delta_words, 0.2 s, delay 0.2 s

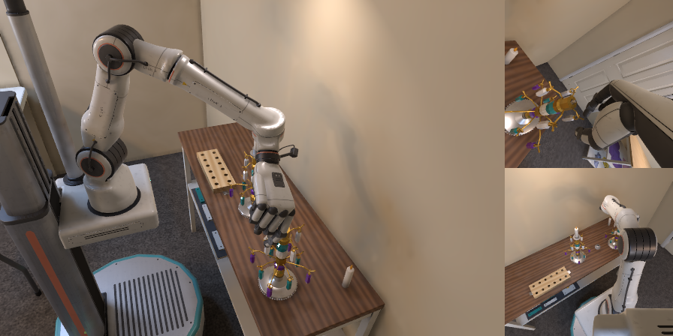R 47 690 615, -34 91 -22, 45 -5 -89, 13, tips 30 40 177, 30 91 178, 7 57 91, -14 54 84, -30 53 77. Base. Camera 945, 2 60 80, 100 -3 0

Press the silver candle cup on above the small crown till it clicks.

R down 2 away 1 tipaway 0 close 3t499507500i500496500m500500500r500500499l501500500 B500500500
